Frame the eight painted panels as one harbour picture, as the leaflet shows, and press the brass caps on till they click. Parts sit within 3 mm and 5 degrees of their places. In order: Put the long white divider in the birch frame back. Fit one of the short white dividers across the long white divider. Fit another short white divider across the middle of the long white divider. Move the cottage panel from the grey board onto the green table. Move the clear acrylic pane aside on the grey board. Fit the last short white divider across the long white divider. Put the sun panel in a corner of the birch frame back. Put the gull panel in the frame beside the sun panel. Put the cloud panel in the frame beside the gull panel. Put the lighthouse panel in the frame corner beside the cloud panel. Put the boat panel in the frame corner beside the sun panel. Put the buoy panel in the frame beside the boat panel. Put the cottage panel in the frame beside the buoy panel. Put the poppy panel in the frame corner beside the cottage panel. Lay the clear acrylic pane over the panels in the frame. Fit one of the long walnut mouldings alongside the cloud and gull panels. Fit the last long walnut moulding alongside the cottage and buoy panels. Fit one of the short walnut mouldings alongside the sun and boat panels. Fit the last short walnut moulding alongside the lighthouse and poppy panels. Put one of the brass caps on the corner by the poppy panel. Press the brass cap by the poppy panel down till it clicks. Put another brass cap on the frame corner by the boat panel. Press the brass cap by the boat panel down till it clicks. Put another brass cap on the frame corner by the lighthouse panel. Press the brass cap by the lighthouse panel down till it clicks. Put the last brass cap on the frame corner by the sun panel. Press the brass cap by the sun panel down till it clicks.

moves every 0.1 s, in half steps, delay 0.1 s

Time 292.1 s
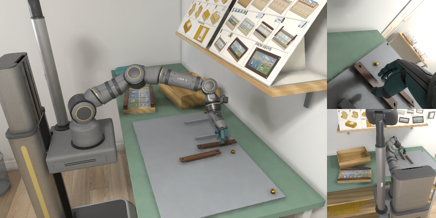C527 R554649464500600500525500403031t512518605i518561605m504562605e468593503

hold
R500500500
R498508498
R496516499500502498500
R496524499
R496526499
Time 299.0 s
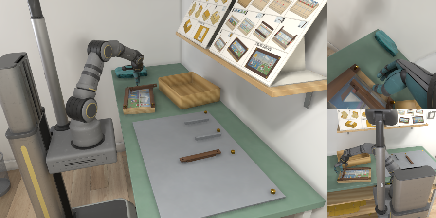C527 R456641613499600500494500600025t513521605i518558606m504559605e429568521

R517484481500502500500
R520492476
R522496474
R522498474500502500500
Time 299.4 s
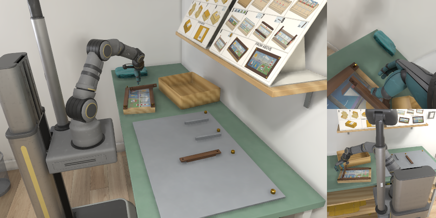C527 R458638611500600500495500600036t512516605i518564605m504564605e429566519

R522498474500502500500
R522498474
R523498472500502500500
R522500474500502500500
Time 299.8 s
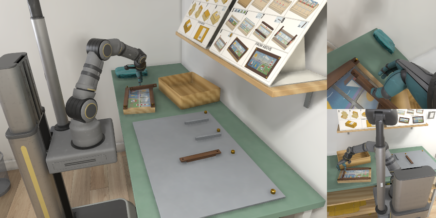C527 R461638607500600500496500600036t512515605i518564605m504564605e430565516

R522504474
R519508479500502500500
R513516483
R508524488500502500500
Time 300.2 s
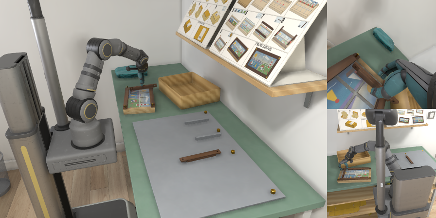C527 R464639604500600500496500600036t512515605i518564605m504564605e431564515

R504524489
R502520487
R503512481
R502506477
